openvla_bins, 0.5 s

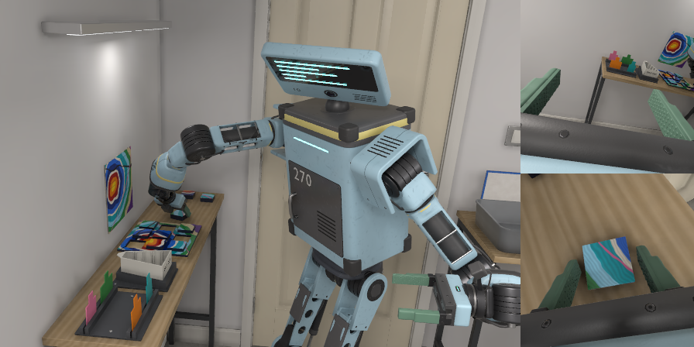R -321 153 1894, 22 53 82, 92 16 -35, 70. L 286 247 965, -99 -3 16, 16 -35 92, 110. Base. Camera 782, 5 -95 -31

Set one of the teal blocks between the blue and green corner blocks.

128 124 127 128 128 127 101 128 128 128 128 128 128 255 128 128 128
